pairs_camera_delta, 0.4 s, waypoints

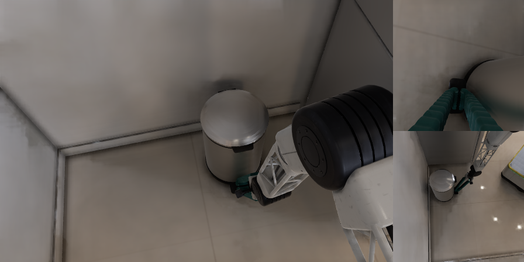R 191 225 1383, -7 15 99, -17 -98 14, 0. Camera 1391, -8 -51 -85

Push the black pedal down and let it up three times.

position x=+1 y=+10 z=+17 rotation rx=+0.1 ry=+0.0 rz=+0.0
